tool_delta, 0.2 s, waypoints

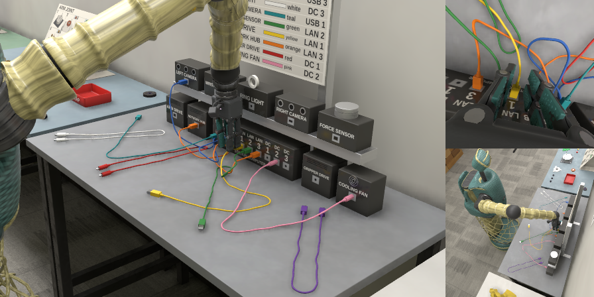R 28 684 1644, 7 100 6, -64 0 76, 26. Camera 751, 1 39 92, 100 -1 0

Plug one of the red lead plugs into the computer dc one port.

R525500484499500480500
